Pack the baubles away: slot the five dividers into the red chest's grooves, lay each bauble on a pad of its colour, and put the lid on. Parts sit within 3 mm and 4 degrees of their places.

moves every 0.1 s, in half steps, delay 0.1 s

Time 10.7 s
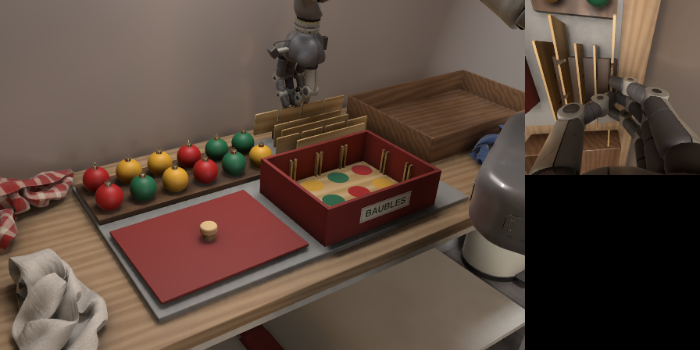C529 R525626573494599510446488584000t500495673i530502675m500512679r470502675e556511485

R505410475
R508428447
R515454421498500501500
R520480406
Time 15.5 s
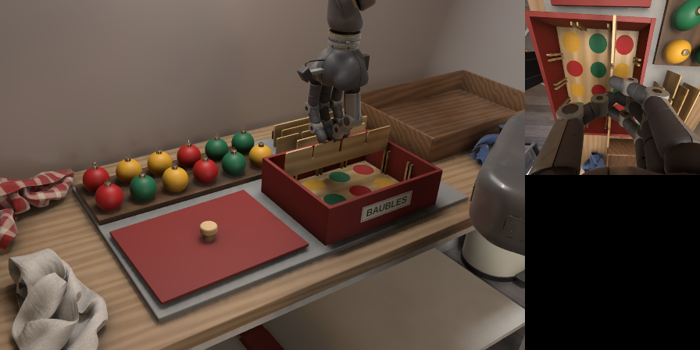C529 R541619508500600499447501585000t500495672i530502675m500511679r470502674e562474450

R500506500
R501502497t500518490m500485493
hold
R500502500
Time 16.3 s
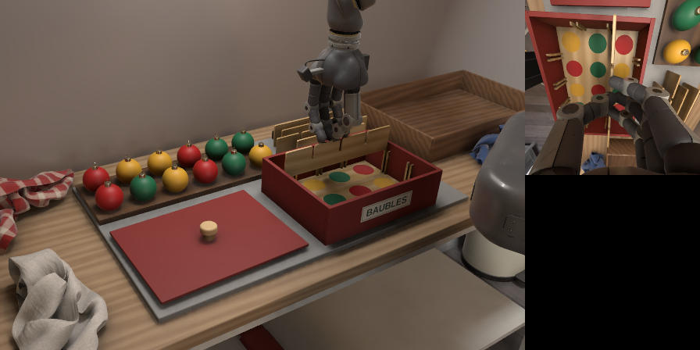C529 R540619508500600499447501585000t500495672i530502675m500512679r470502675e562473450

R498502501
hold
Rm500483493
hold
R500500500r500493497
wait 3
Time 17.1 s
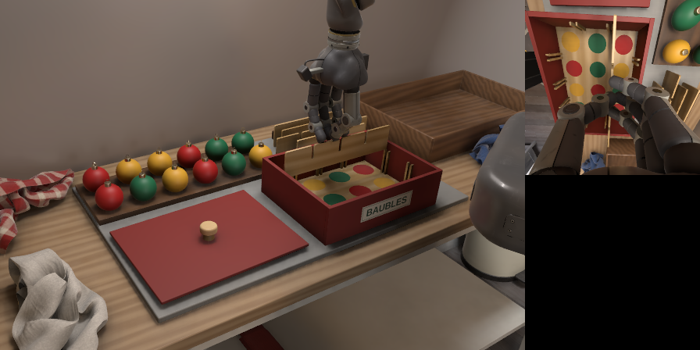C529 R540619508500600499447501585000t500496673i530503675m500512679r470503675e562473450

R500500500
hold
Rt500517489m500483492
Rm500484492
Rm500484493
Rt500513491i500495497m500487494r500496497
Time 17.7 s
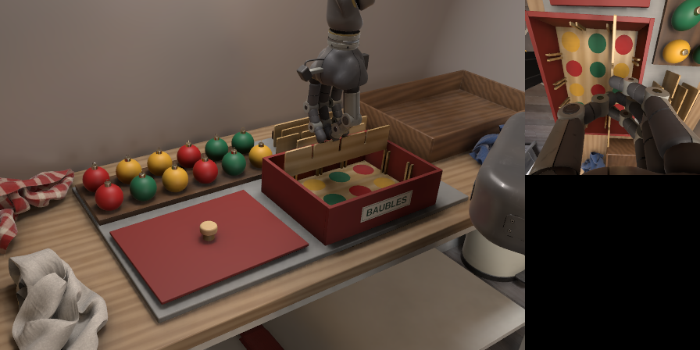C529 R540619508500600499447501585000t500496672i530503675m500512679r470503675e562473450

Rt500500497i500503500m500496497r500504500
Rt500487501i500512502m500505499r500512502
Rt500483503i500514503m500507500r500514503
Rr500511503
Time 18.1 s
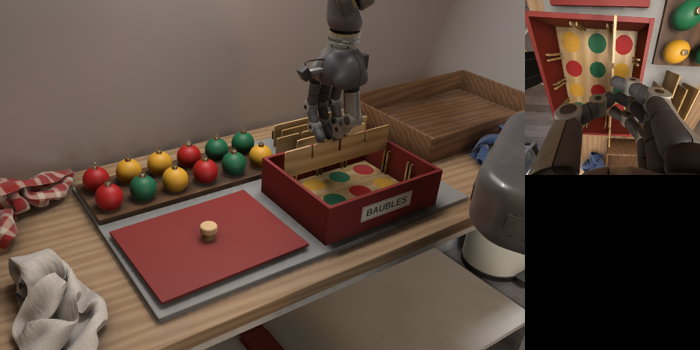C529 R540619508500600499447501585000t500491672i530508676m500514678r470509676e562473450

Rt500491503
R500502500t500497501m500501500r500503501
R500504500t500499501
R500506500t500501501m500499500
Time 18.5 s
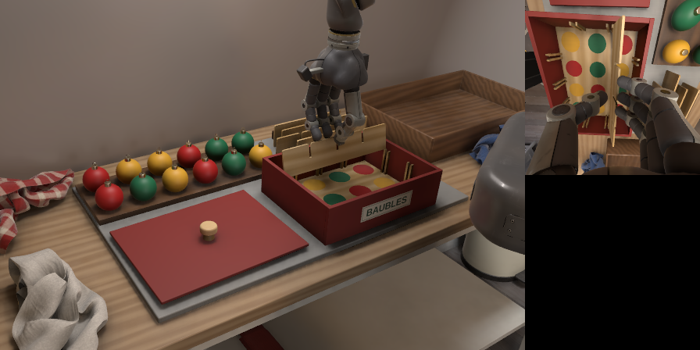C529 R540619508500600499447501585016t500479675i530516678m500519678r470517678e562473450

hold
R502506496501500502500m500499500
R502508496503500501500m500499500
R504510495504500502500
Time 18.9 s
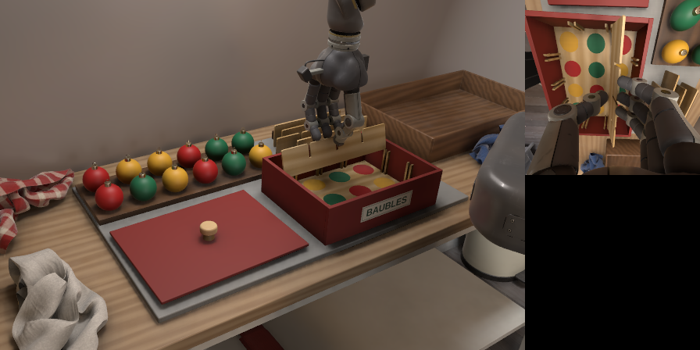C529 R540619508499600500447500585015t500480676i530516678m500518678r470517678e562473450

R504512495508500505500t500501500m500498500
R505514492508500505500i500500501r500501501
R505516492508500505500m500497499r500500501
R505518492508500505500i500500501
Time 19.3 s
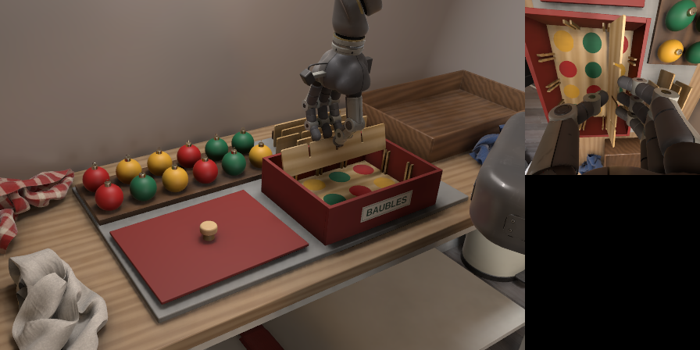C529 R540620508495600507447492585014t500481676i530517678m500518679r470517678e564472449

R500500500496500498500r500500501
Rm500496499
Rr500499501
Rm500499500r500499500
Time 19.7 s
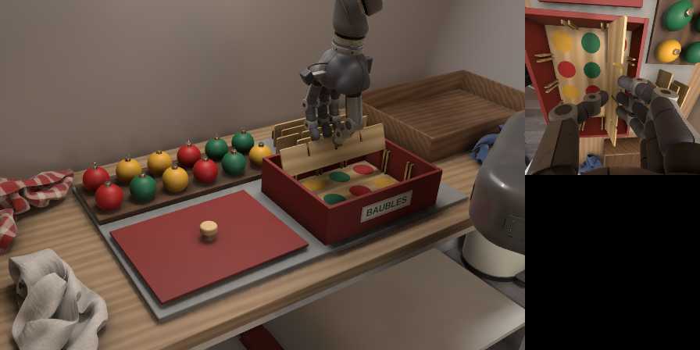C529 R540620509495600507447492585012t500481676i530517678m500516678r470518679e565471449

Rr500499500
hold
hold
hold
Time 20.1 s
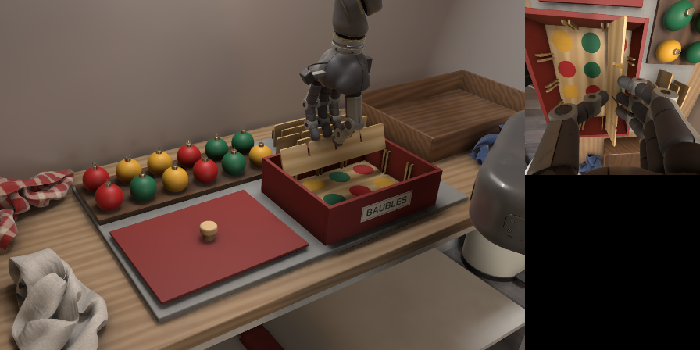C529 R540620509496600506447492585012t500481676i530517678m500516678r470517679e564471449

R502502496m500500501r500499499
R502502496
R504502495i500499499r500498499
R505502492
R506502491m500501500
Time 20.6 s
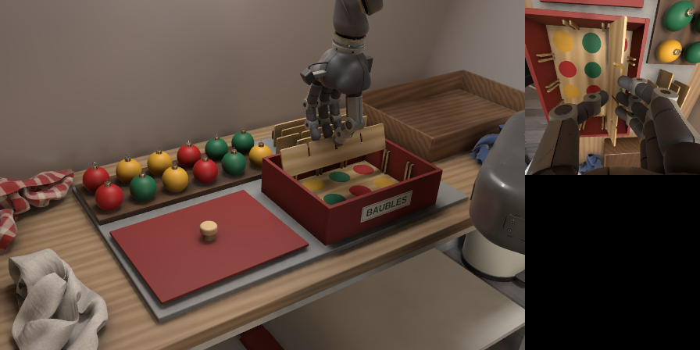C529 R540619508495600506447492585012t500481676i530517678m500516678r470517678e565471449

R507502488
R505502490501500497500r500499500
R505502492502500496500m500501500
R503502493501500494500i500500501
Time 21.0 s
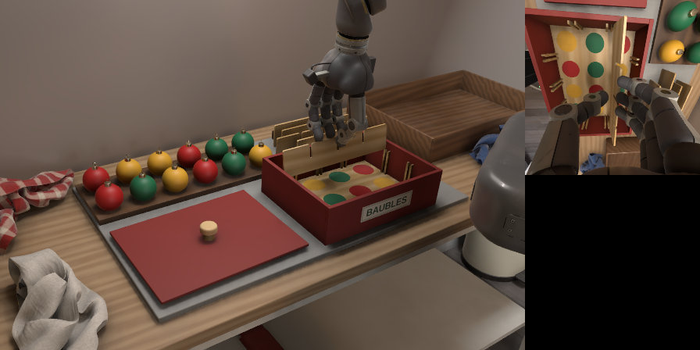C529 R541619506496600507447492584012t500481676i530516677m500516678r470516678e565470447

R503502493501500494500
R501502494i500501501r500500501
R502502496501500497500r500501500
hold
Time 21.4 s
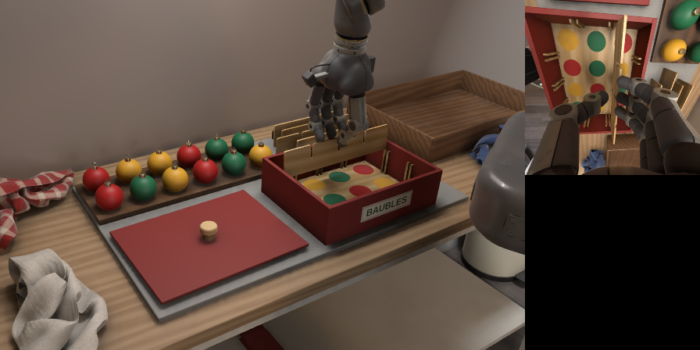C529 R542618506498600508447492584013t500481676i530516678m500517678r470516678e564470445

R499504498501500497500
Ri500501501
hold
Ri500502501
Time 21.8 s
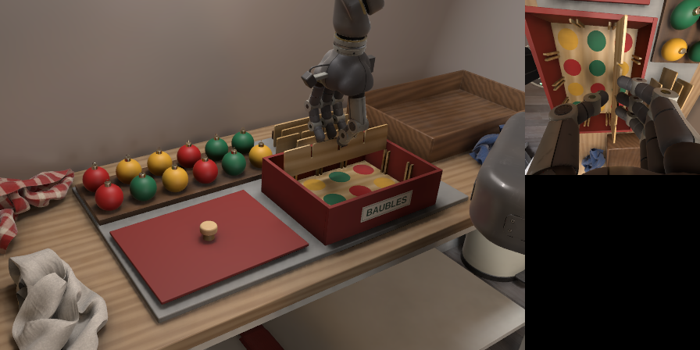C529 R542618505499600509447492584013t500481676i530516678m500517678r470517678e563470444

R502504499499498498500
R502504499499496498500
R501506502499492498500
R501506502499490498500i500501501
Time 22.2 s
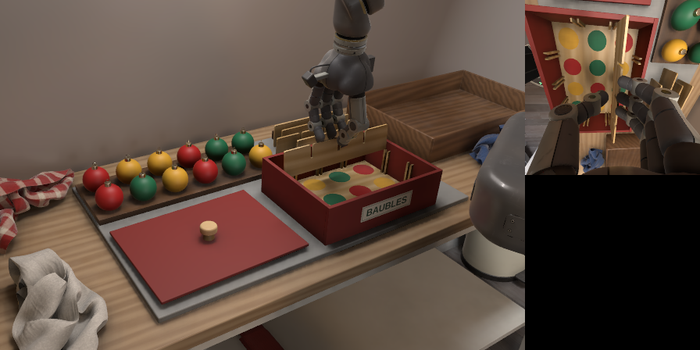C529 R542618506499600509445492583013t500481676i530517678m500517678r470517678e564470445

R501506502500488500500
R502506503498484501500i500500502
R502506503498482501500
R501506504497484502500
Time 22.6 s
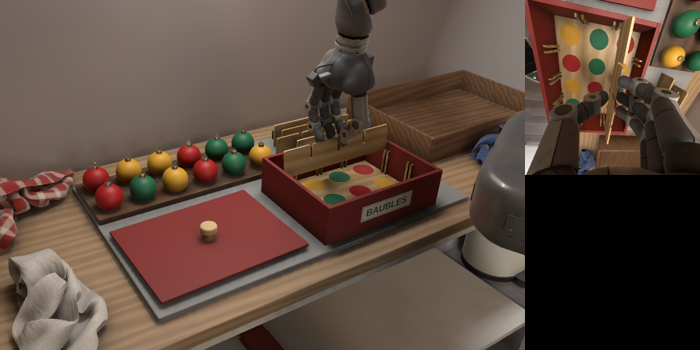C529 R542618507497600508437492577013t500481676i530518678m500517678r470517678e566470447

R502508503494484502500
R502510503492484503500
R502510503493486504500i500499500
R502510503493488504500
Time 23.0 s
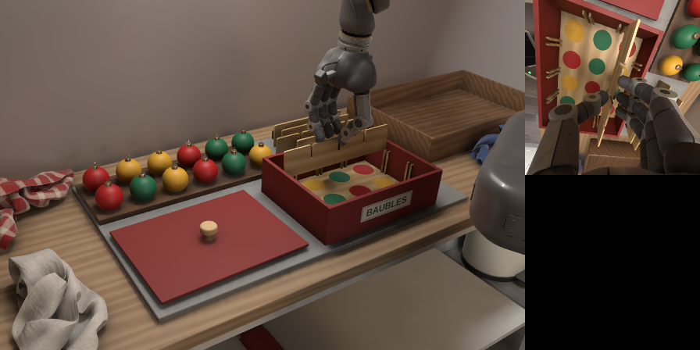C529 R541619508492600503429492570013t500481676i530517679m500517678r470517678e569470451

R504510502492488505500
R502510503490490507500
R503508505490492507500i500502501
R501502504493494507500i500501500
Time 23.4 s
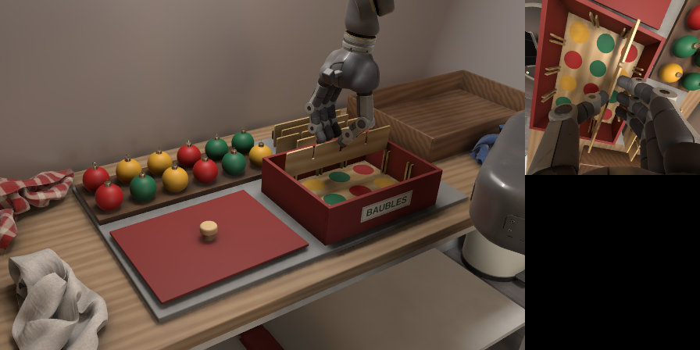C529 R542620508487599496424493564013t500481676i530516679m500517678r470517678e573471457

R501502502493496507500i500500499
R501502502493496507500
R501502504494498506500
R501502502495500503500
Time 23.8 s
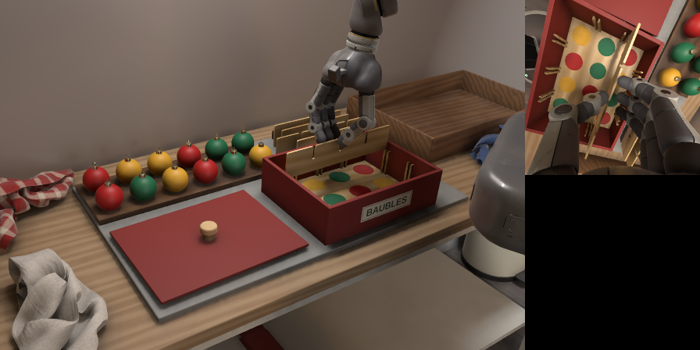C529 R542621509482598490422492562013t500481676i530517678m500517678r470517678e577473462

R502500499497500502500
R500500500
hold
hold
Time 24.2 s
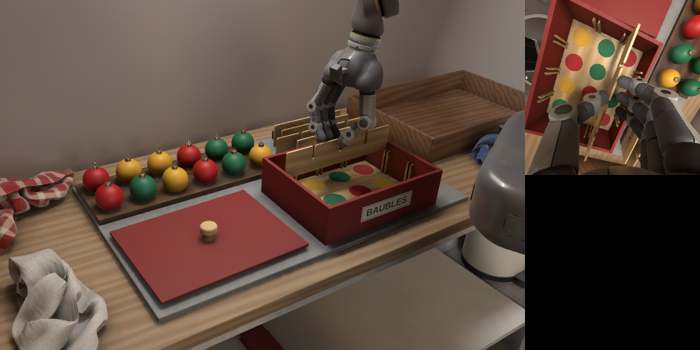C529 R542621509481597488422492562013t500481676i530517678m500517678r470517678e578473464

R499500498500504500500
R499500498500510500500
R499500498500514500500
R501500497500516500500
